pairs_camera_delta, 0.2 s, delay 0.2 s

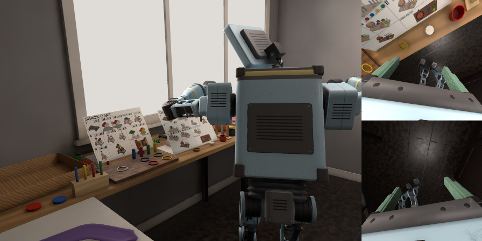R 867 5 1553, 4 97 22, 92 5 -38, 110. L 189 -8 1714, 5 97 22, 100 -5 0, 110. Base. Camera 584, -4 -97 -22

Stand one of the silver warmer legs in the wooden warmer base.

R: position x=+0 y=+0 z=+0 | L: position x=+0 y=+0 z=+0 rotation rx=-0.1 ry=+0.0 rz=+0.0 | base forward=+113 left=-7 turn_left=+6.6
